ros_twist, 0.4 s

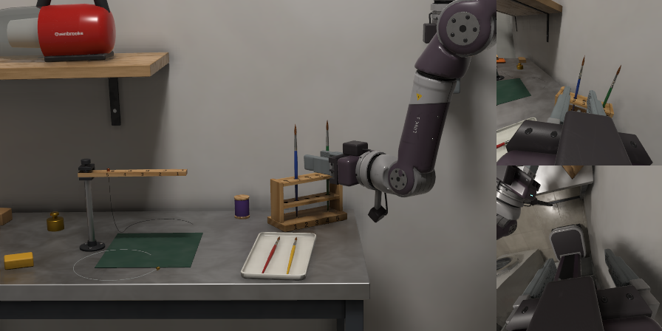R 298 -184 278, 0 0 -100, 0 -100 0, 94. L 548 -129 141, 70 -71 -3, -71 -70 1, 34. Camera 575 1420 510, 7 -97 -24, -100 -6 -3

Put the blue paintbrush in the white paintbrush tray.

right_twist: {linear: {x: 0.000, y: 0.000, z: 0.000}, angular: {x: 0.00, y: 0.00, z: 0.00}}
right_gripper: {position: 0.094}
left_twist: {linear: {x: 0.000, y: -0.003, z: -0.002}, angular: {x: -0.01, y: -0.05, z: 0.00}}
left_gripper: {position: 0.034}
